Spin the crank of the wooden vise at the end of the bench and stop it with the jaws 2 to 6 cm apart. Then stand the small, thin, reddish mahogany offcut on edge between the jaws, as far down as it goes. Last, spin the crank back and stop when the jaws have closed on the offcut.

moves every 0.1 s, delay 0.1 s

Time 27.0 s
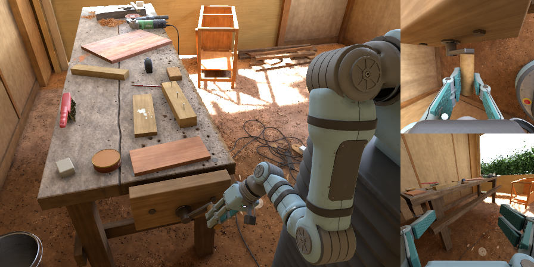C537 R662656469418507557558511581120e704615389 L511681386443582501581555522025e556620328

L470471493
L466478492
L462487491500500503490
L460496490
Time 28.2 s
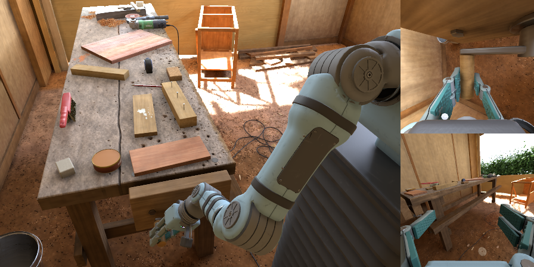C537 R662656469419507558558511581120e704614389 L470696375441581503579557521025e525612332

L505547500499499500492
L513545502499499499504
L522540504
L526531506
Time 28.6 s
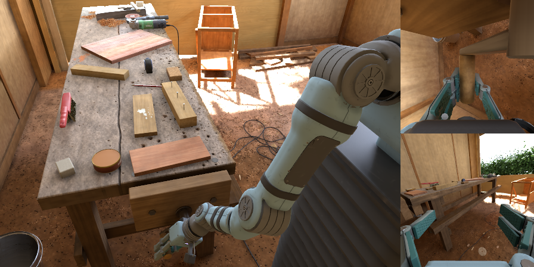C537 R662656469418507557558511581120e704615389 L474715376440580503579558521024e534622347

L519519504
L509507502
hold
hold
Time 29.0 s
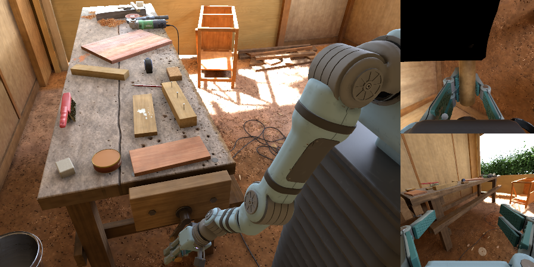C537 R662656469418507557558511581120e704615389 L479719377441580502579558521024e537623351

L516506503
L530510507
L538505509
L541498511
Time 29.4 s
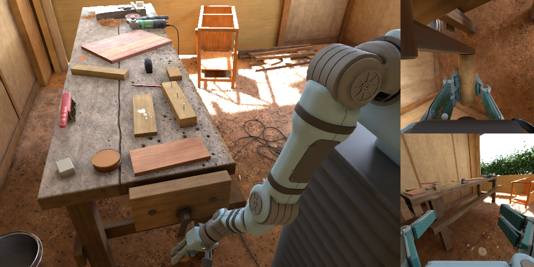C537 R662656469418507558558511581120e704615389 L489722379441581502579557521024e542625352

L541488511
L541479511
L539468511
L535460510
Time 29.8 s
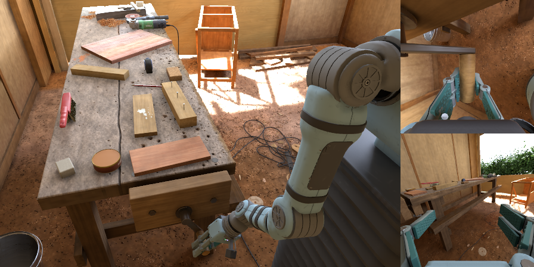C537 R662656469419507558558511581120e704615389 L506714384441581501579557521024e554625343

L527452508
L518449506
L507449503
L500448501
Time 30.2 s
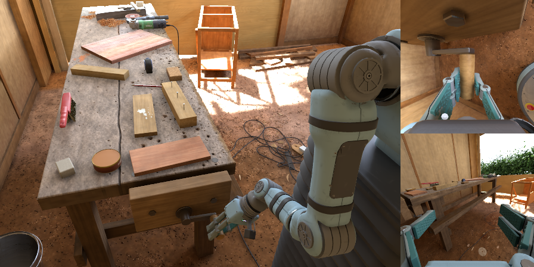C537 R662656469418507557558511581120e704615389 L514693386443582501580556522024e561622332

L491453499
L484458497
L477464495
L471472493
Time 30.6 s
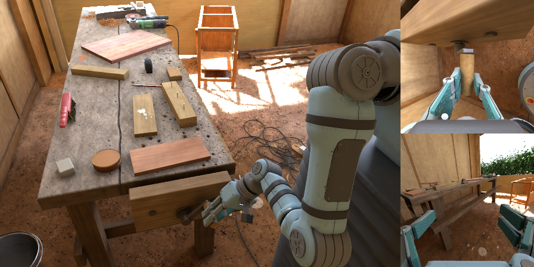C537 R662656469418507558558511581120e704615389 L507676384443582501580556522025e550618324

L466480492
L464489491500500502500
L461498491
L458506490499500502490
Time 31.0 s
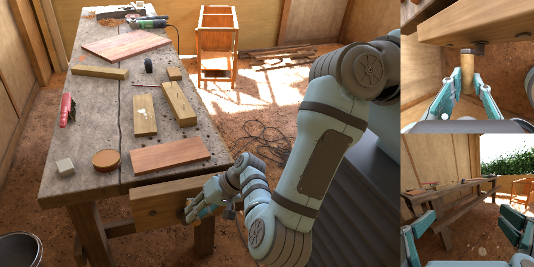C537 R662656469418507557558511581120e704615389 L493671380442582502580556522025e528607321

L458517489
L460526489
L463537490
L469545491
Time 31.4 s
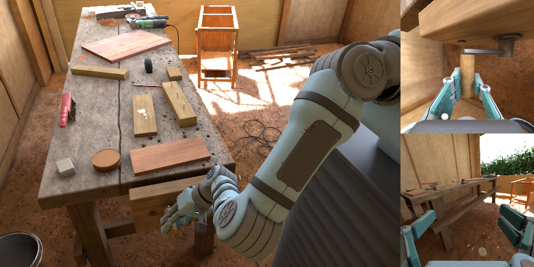C537 R662656469418507557558511581120e704615389 L476682375442581503580557522025e520604324

L480549494499499501504
L489552496
L499549499499499501492
L507547501
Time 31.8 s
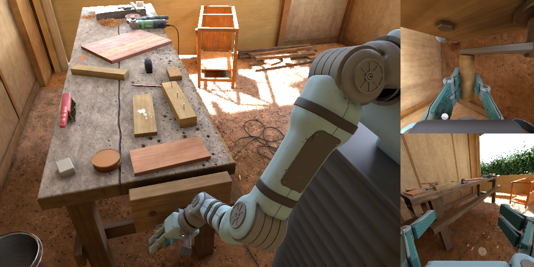C537 R663656469419507558558511581120e704614389 L470703374440580503578558521024e529616336

L517542503499499499504
L525537505
L531528507
L534520508
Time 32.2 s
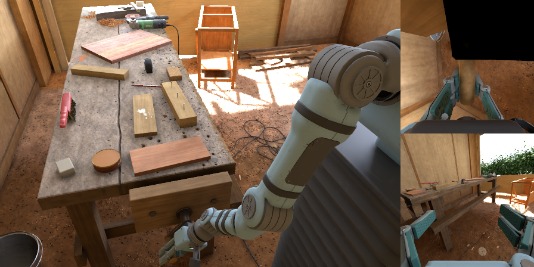C537 R662656469418507557558511581120e704615389 L479719376441580502579558521024e536623349

L532511508
L527505507
L516501504500500500500
L508499502
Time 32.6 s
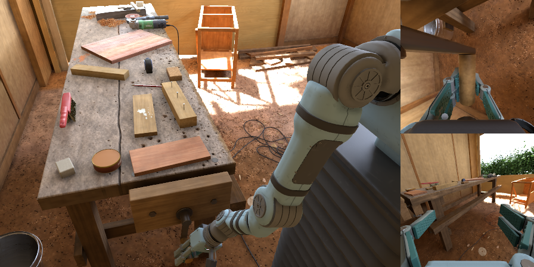C537 R662656469418507557558511581120e704615389 L489722378441581502579557521024e542625351

L503499501
hold
L502499501500500500525
hold
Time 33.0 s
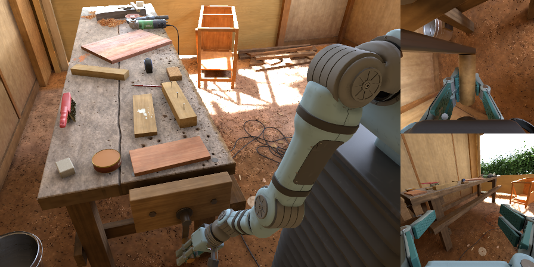C537 R662656469418507557558511581120e704614389 L489722378442581502579557521024e542625351

L502499501500500501500
hold
hold
hold
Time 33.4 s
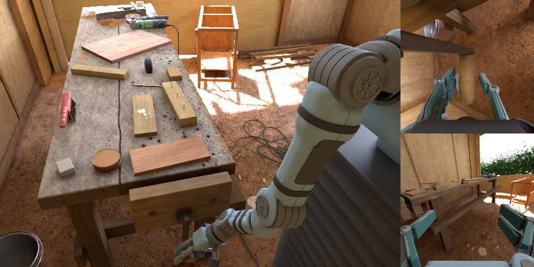C537 R662656469418507558558511581120e704615389 L489722378441581502579557522050e543625350

L501498500
L507490500
L514482499
L517477499
L516478499
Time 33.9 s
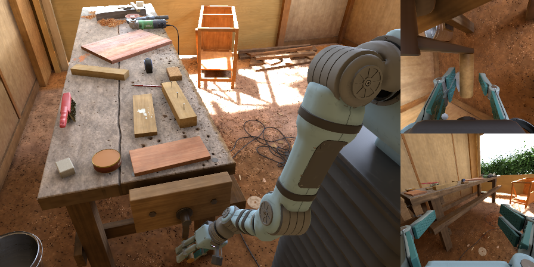C537 R662656469418507557558511581120e704615389 L493716378441581502579557521050e546624341

L510487500
hold
hold
hold
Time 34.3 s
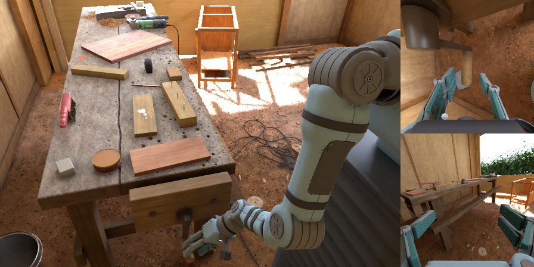C537 R662656469418507558558511581120e704615389 L497712378441581502579557522050e547623338

R500499500
R500494500e500495500 L500494499e500495499
R500487500e500487500 L500486499e500486499
R500480499e500480500 L500480500e500480500
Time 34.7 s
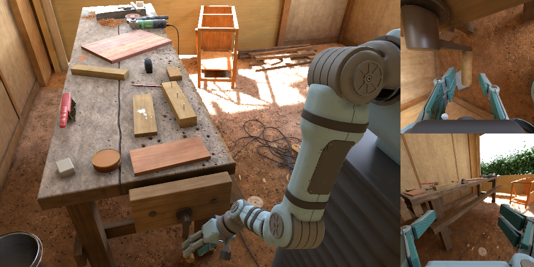C537 R662654469418507558558511581120e705612389 L497710378441581502579557521050e547620337

R500479499e500478500 L500479500e500478501
R500483500e498481501 L500483500e500480502
R500489500e498488501 L500490500e500488502
R500497500
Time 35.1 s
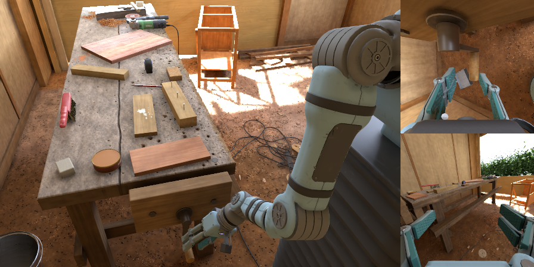C537 R662646469418507557558511581120e704604389 L497702378441581502579557522050e547613338

hold
hold
hold
L499496500501500500500
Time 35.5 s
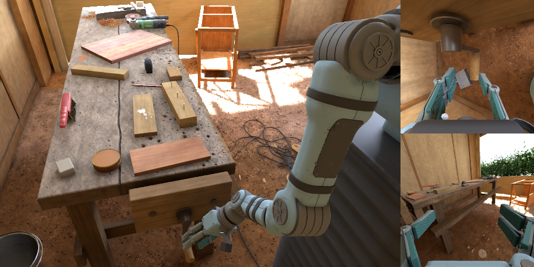C537 R662646469418507558558511581120e704604389 L497701378441581502579557522050e547613338

L497478504504498499500
L496458508508496498509
L496450509510495499500
L496449509510495500519
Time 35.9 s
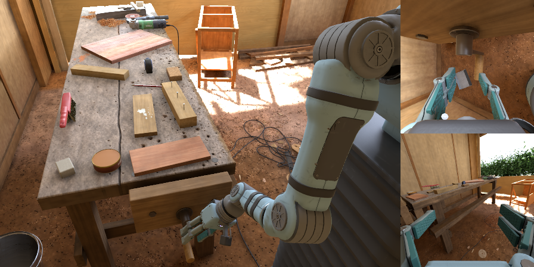C537 R662646469418507557558511581120e704604389 L496689380442582506579554529055e543608328

L497448512510496500500
L498448516510496499515
L497451522512495499500
L494457529513494499519
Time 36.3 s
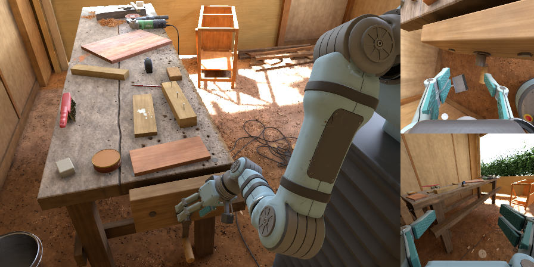C537 R662646469418507557558511581120e704604389 L495667386443581514578547542081e532600321

L488466537513493498500
L483475544513493497518
L479486546513493497500
L477493548512494497514
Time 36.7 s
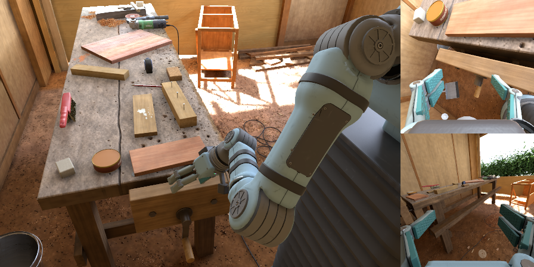C537 R662646469418507558558511581120e704604389 L490654402444580524574535557107e523600331

L476498549512494496500
L477501549511494496506
L479504549511494496500
L480505549511495496500
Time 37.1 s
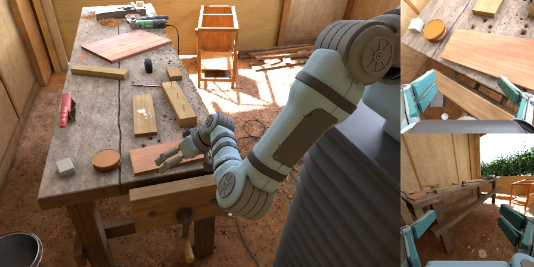C537 R662646469418507558558511581120e704604389 L479654423446578531570521569120e521606348

L484505544509495496500
L488504536507496497500
L491503525505497499500
L494501515504498500500
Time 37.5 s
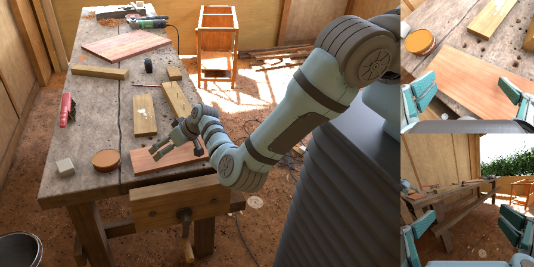C537 R662646469419507558558511581120e704604389 L472657440448578536565509575120e523607364

L498500507
hold
hold
hold
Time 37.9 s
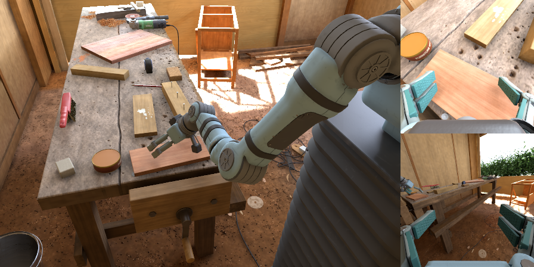C537 R662646469418507557558511581120e704604389 L471657443448577537564507576120e523607366

L500509500
L500517500
L500517500
L501513498
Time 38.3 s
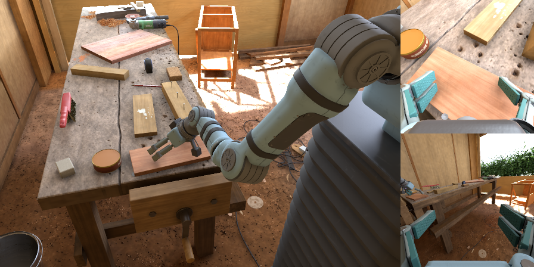C537 R662646469418507558558511581120e704604389 L471662443448577537564507576120e525608367

L505507486500501500500
L510507471
L511507465499502499500
L511507465499502499500
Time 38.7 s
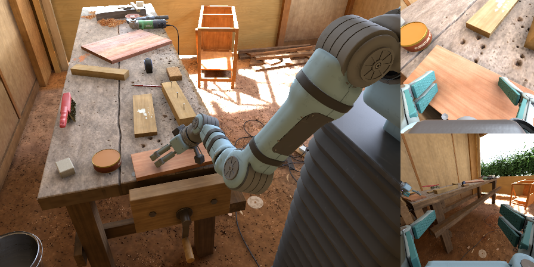C537 R663646469418507557558511581120e704604389 L475662434448576539566506575120e524608355

L510507465499502500500
L510507466499502500500
L511507466498502499500
L510507467498502499500
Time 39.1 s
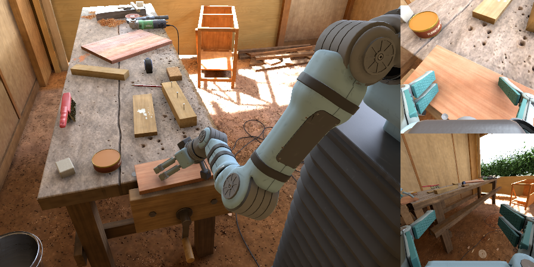C537 R662646469418507557558511581120e704604389 L481662419450576542569506573120e523604339

L509507469498502499500
L507507473498501500500
L504507481498501500500
L502506487
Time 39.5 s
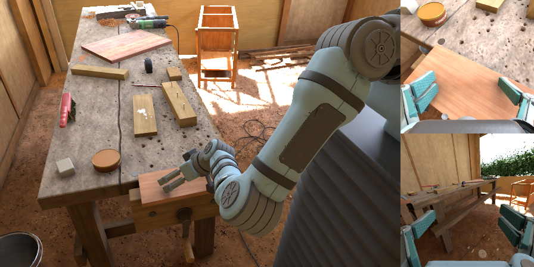C537 R662646469418507557558511581120e704604389 L485663409451576543571505570120e521598329

hold
hold
L498506498
hold
L499504497
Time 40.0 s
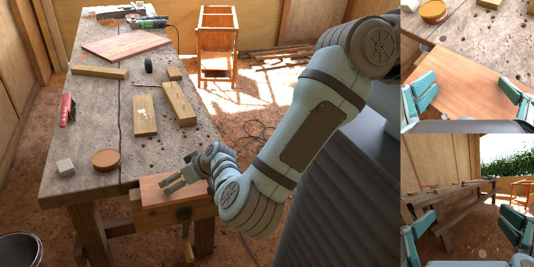C537 R663646469418507557558511581120e704604389 L485663408452576543571506570120e521597328

L500492492498500502500
L502480485497502505490
L506478480496505510494
L508483476496508514487
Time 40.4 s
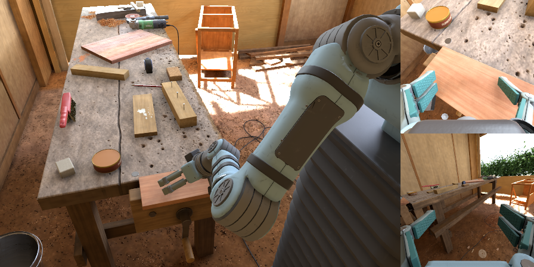C537 R662646469418507557558511581120e704604389 L486657402448574542573514567113e518591323

L509486475495509517500
L508489478495508518484
L507491479496507518500
L507492480496506518492
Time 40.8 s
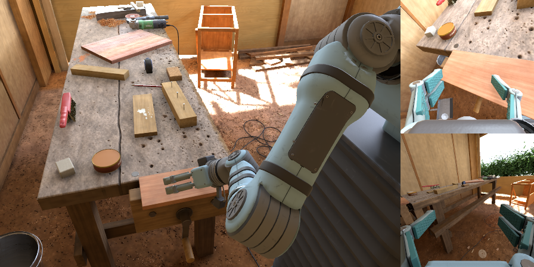C537 R662646469418507558558511581120e704604389 L490651392436563544574536556098e525588313

L507494481495505518500
L507495482494505519491
L508498484493504518500
L509502485492503518490
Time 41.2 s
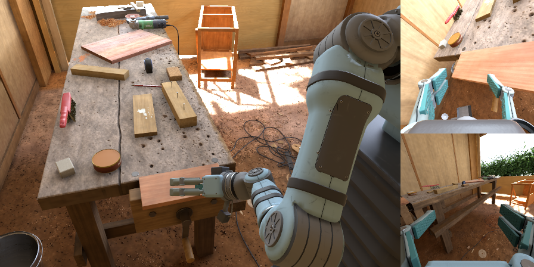C537 R662646469418507558558511581120e704604389 L493649385425548545566560546082e540591308

L509506488492503517500
L509510490490503517489
L510514493489503516500
L511517496489503515489
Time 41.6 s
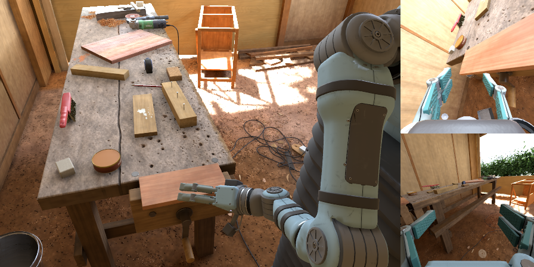C537 R662646469418507558558511581120e704604389 L497653381416534542549580534064e555597310

L511518499489503514500
L510518501489504514493
L509517503489505515500
L509515504490506514500
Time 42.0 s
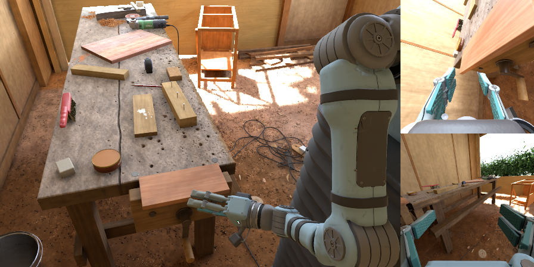C537 R662646469418507558558511581120e704604389 L501661381412521543531594517050e563604318

L509513507490506514500
L508512510491505515500
L507510512493504514500
L507507512495504512500
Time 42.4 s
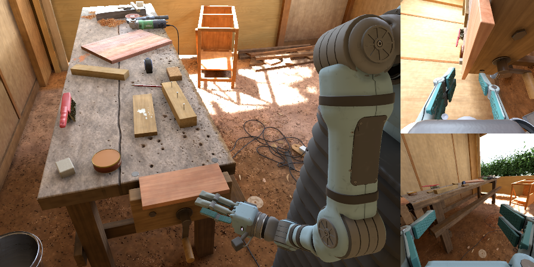C537 R662646469418507558558511581120e704604389 L505666385412507548509600503050e565610329

L505504509497502508500
L502503507498501505500
hold
L500500501
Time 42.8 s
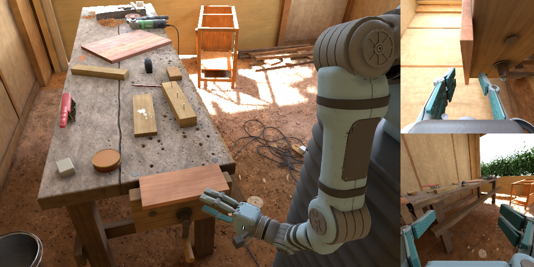C537 R662646469418507557558511581120e704604389 L507667388413500550500600500050e564613335

hold
hold
L487500507500500500494
L474500515500500500490
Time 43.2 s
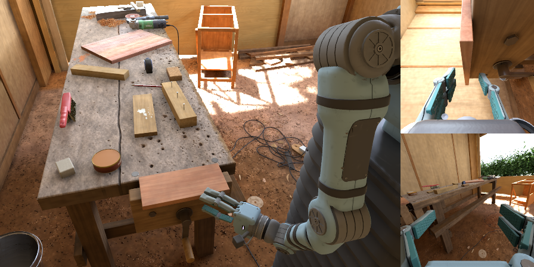C537 R662646469418507557558511581120e704604389 L505667389413500550500600500050e563613336

L472500517
L477500514500500500496
L483500509
L490500505
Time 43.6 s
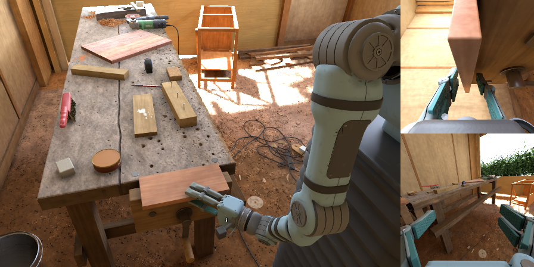C537 R662646469418507557558511581120e704604389 L494667395414500550500600500038e556615340

L496500503
L499500501
hold
L500500500500500500462
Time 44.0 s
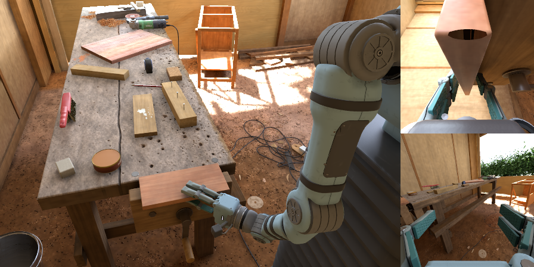C537 R662646469418507557558511581120e704604389 L493667396413500550500600500038e555615341

hold
hold
hold
hold
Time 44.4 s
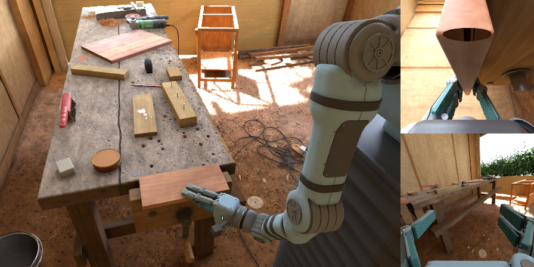C537 R662646469418507557558511581120e704604389 L493667396413499550500600500016e555615341

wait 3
L500486500497499499500
L499473501494497498500
L499470504491496499500
L498475506487496500500
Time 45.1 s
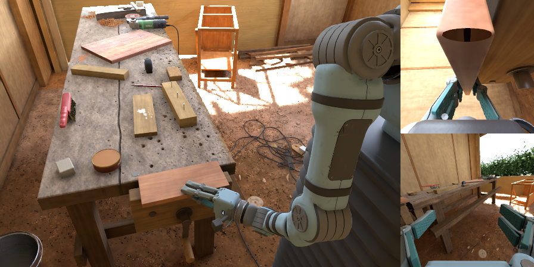C537 R662646469418507557558511581120e704604389 L493661396412507547504600493016e557611331

L497479510484497499500
L497482513483498497500
L496483514484499497500
L496482514484499497500
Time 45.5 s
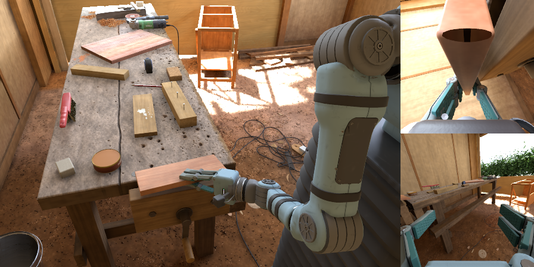C537 R662646469418507558558511581120e704604389 L492653401411523539510594468016e556610328

L496482513483499497500
L496483513483500496500
L496486511484501495500
L497488510484500495500
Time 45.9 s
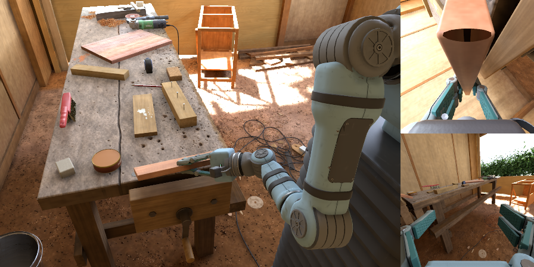C537 R662646469418507558558511581120e704604389 L490646406413538530517582445016e552611332

L497489509484500495500
L498490508483501494500
L499491507484502494500
L499492506484502495500
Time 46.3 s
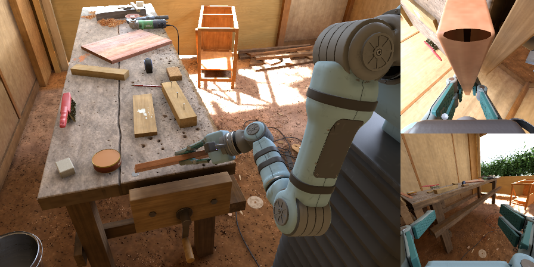C537 R662646469418507558558511581120e704604389 L489642410418554519524563426016e546613341

L498493506483502495500
L498493506483502495500
L498494506484502495500
L498495506484501495500
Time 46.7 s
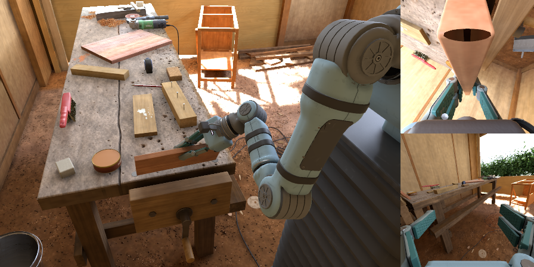C537 R662646469418507558558511581120e704604389 L488639413424564506526540412016e541615353

L497498507483501495500
L497500507483502495500
L497502506485502496500
L498503504488501496500
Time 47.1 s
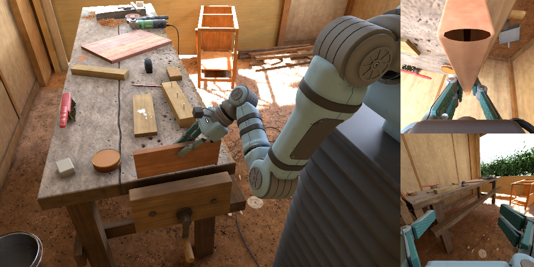C537 R662646469419507558558511581120e704604389 L487639416429570490527513405016e539614366

L499503502492501497500
L500502501495501499500
hold
L501500500
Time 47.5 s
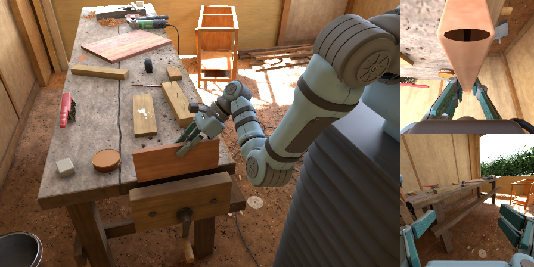C537 R662646469418507557558511581120e704604389 L486641416431571482526501403016e539614370

hold
hold
L500510500499500500500
L500521500
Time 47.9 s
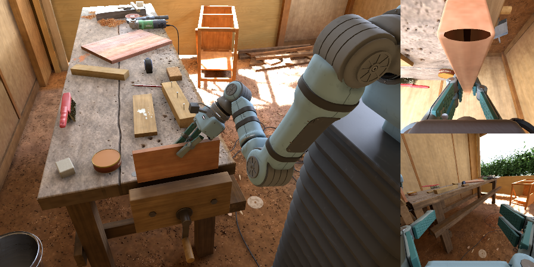C537 R662646469418507557558511581120e704604389 L486641417431571482526501403016e540614370

L501527500499501500500
L502528500
L502528500
L501525500
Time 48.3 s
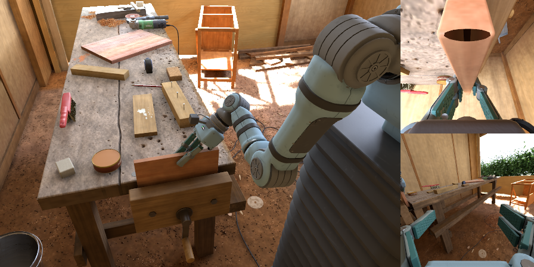C537 R662646469418507557558511581120e704604389 L486653417431570481526499403016e542615369

L501518500
L501511500
L501505500
hold
